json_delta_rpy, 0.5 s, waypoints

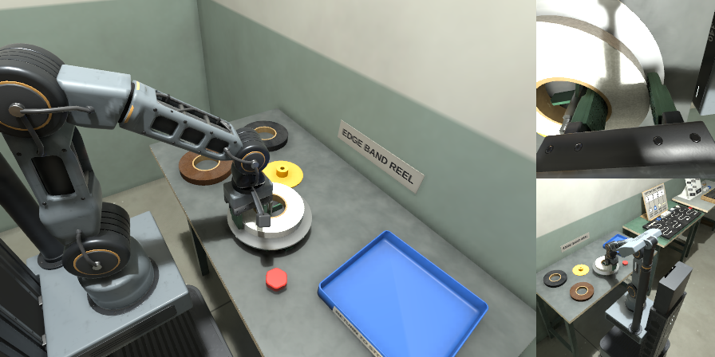R 361 -75 885, -1 0 -100, -100 5 1, 50. Base. Camera 136 -482 1421, 42 62 -67, 84 -55 2

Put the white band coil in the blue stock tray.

{"arm": {"position": {"x": 8.2, "y": -22.4, "z": 72.9}, "rotation": {"roll": -0.1, "pitch": -0.5, "yaw": 0.0}, "grip": 0.42}, "base": {"forward": 0.1, "left": 0.0, "turn_left": 0.0}}
